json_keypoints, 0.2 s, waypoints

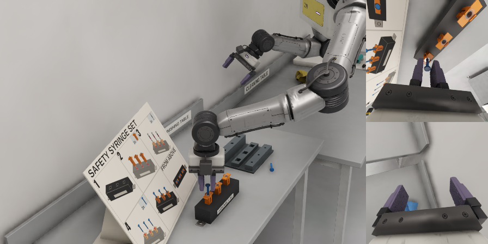R 314 -238 151, 67 0 -74, 58 -62 52, 94. L 538 496 106, 0 0 -100, -98 20 0, 19. Base. Camera 682 1614 837, -7 -90 -43, -99 10 -5
{"right": {"points": [234.3, -238.6, 240.6, 281.1, -202.7, 121.6, 347.8, -273.6, 181.0]}, "left": {"points": [538.2, 496.0, 225.8, 519.2, 500.0, 105.8, 557.4, 492.2, 105.8]}, "base": [0.0, 0.0, 0.000]}

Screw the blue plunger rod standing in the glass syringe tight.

{"right": {"points": [234.1, -238.6, 240.5, 280.9, -202.7, 121.5, 347.6, -273.6, 180.9]}, "left": {"points": [538.3, 495.9, 225.8, 519.4, 491.4, 105.8, 557.3, 500.8, 105.8]}}
